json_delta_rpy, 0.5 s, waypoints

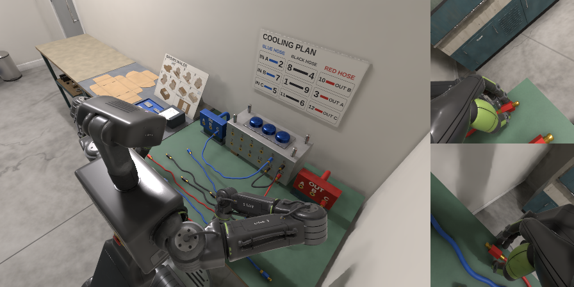R 196 -193 15, 7 -6 -100, -96 -26 -6, 29, tips 15 24 125, 24 68 125, 6 68 124, -10 40 66, -22 39 59. L 200 382 15, 7 7 -100, 99 -13 6, 10, tips 15 -35 124, 25 -60 126, 6 -59 124, -10 -42 56, -22 -42 51. Base. Camera -85 -413 922, 52 49 -70, 70 -72 2

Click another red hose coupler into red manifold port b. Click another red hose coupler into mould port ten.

{"right": {"position": {"x": 1.4, "y": 1.4, "z": -4.0}, "rotation": {"roll": 0.4, "pitch": -0.5, "yaw": -0.5}, "grip": 0.12, "thumb": {"thumb_x": 0.1, "thumb_y": 9.9, "thumb_z": 0.1}, "index": {"index_x": 0.2, "index_y": -5.6, "index_z": -0.1}, "middle": {"middle_x": 0.2, "middle_y": -5.9, "middle_z": 1.5}, "ring": {"ring_x": 0.0, "ring_y": 0.2, "ring_z": -0.5}, "little": {"little_x": 0.3, "little_y": -0.1, "little_z": -0.2}}, "left": {"position": {"x": 1.7, "y": 0.7, "z": -3.2}, "rotation": {"roll": 0.1, "pitch": -0.1, "yaw": -0.3}, "grip": 0.00, "thumb": {"thumb_x": 4.1, "thumb_y": -28.3, "thumb_z": -12.2}, "index": {"index_x": -3.7, "index_y": 16.3, "index_z": -6.1}, "middle": {"middle_x": -0.7, "middle_y": 12.6, "middle_z": -5.3}, "ring": {"ring_x": -0.5, "ring_y": 0.5, "ring_z": 0.6}, "little": {"little_x": 0.7, "little_y": 0.8, "little_z": 0.6}}, "base": {"forward": 0.2, "left": 0.1, "turn_left": 0.0}}
